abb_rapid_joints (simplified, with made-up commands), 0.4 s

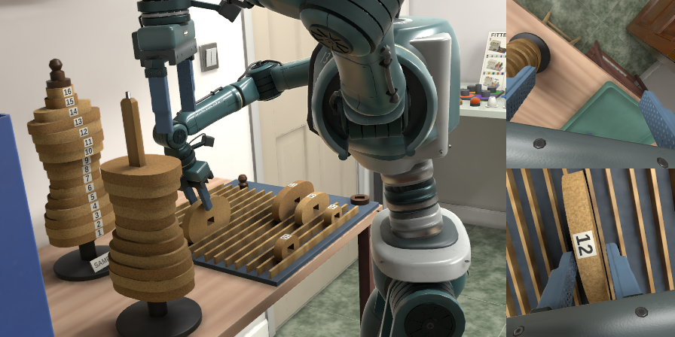R joints 75 36 -93 88 75 -98 -10, 458 -240 113, -17 -31 -93, -90 44 1, 33. L joints -2 120 32 114 -50 100 -143, 316 327 469, 0 0 -100, 0 100 0, 110. Torso joints 489. Base. Camera 64 1143 654, 18 -94 -31, -98 -16 -8
T_ROB_R: MoveAbsJ [75.1,36.5,-93.3,88.1,75.0,-98.2,-10.4], v10, fine, tool0;
T_ROB_R: g_MoveTo 32.9;
T_ROB_L: MoveAbsJ [-2.1,120.4,31.8,113.9,-49.9,100.4,-142.9], v10, fine, tool0;
T_ROB_L: g_MoveTo 110.0;
Set_torso [489.2];
Set_base [0.0,0.0,0.0];

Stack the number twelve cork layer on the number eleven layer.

T_ROB_R: MoveAbsJ [74.7,36.6,-93.4,88.1,74.7,-97.8,-10.4], v10, fine, tool0;
T_ROB_R: g_MoveTo 0.0;
Set_base [0.1,0.0,0.0];
